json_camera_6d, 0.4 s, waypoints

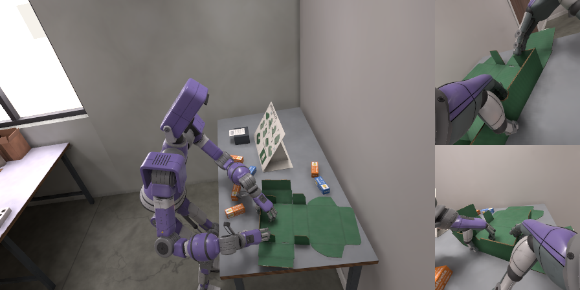R 173 418 1363, 16 15 98, 98 -14 -13, 96, tips 15 -20 118, 21 114 120, 5 116 120, -13 114 117. L 250 381 1491, 15 80 58, -74 -30 60, 50, tips 15 -14 124, 21 -79 125, 4 -79 125, -12 -80 122. Base. Camera 1226, -17 -80 -58
{"right": {"position": [0.173, 0.418, 1.363], "rotation": [-0.117, -0.978, 0.171, 0.981, -0.141, -0.134], "gripper": 0.096, "thumb": [0.015, -0.020, 0.118], "index": [0.021, 0.114, 0.120], "middle": [0.005, 0.116, 0.120], "ring": [-0.013, 0.114, 0.117]}, "left": {"position": [0.250, 0.381, 1.491], "rotation": [-0.655, 0.521, -0.548, -0.740, -0.297, 0.603], "gripper": 0.050, "thumb": [0.015, -0.014, 0.124], "index": [0.021, -0.079, 0.125], "middle": [0.004, -0.079, 0.125], "ring": [-0.012, -0.080, 0.122]}, "base": [0.000, 0.000, 0.000]}

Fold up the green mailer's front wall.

{"right": {"position": [0.174, 0.402, 1.351], "rotation": [-0.104, -0.981, 0.164, 0.985, -0.125, -0.121], "gripper": 0.096, "thumb": [0.015, -0.020, 0.118], "index": [0.021, 0.113, 0.120], "middle": [-0.005, 0.105, 0.122], "ring": [-0.008, 0.117, 0.116]}, "left": {"position": [0.254, 0.390, 1.498], "rotation": [-0.655, 0.520, -0.548, -0.740, -0.296, 0.604], "gripper": 0.049, "thumb": [0.015, -0.015, 0.124], "index": [0.021, -0.079, 0.125], "middle": [0.004, -0.079, 0.125], "ring": [-0.012, -0.080, 0.122]}, "base": [0.000, 0.000, 0.000]}
